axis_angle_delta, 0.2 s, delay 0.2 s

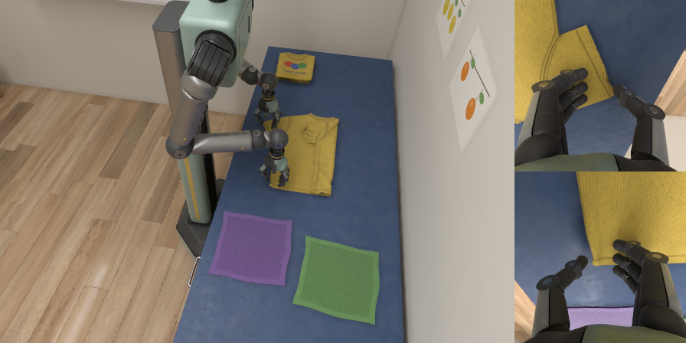R 281 -175 813, -3 -1 -100, 100 1 -3, 38, tips 0 -28 145, 23 27 147, 0 27 147, -23 27 147. L 201 160 811, 1 -1 -100, -100 0 -1, 38, tips 0 29 145, 23 -27 146, 0 -27 147, -23 -27 146. Base. Camera 380 -1187 2071, -11 63 -77, 99 17 0

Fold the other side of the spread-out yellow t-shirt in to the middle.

right position: 0.0 0.0 -0.3; gripper: 3.8; thumb: 0.0 0.0 0.0; index: 0.0 0.0 0.0; middle: 0.0 0.0 0.0; ring: 0.0 0.0 0.0
left position: 0.1 0.0 -0.4; gripper: 3.8; thumb: 0.0 0.0 0.0; index: 0.0 0.0 0.0; middle: 0.0 0.0 0.0; ring: 0.0 0.0 0.0
base: 0.0 0.0 0.0
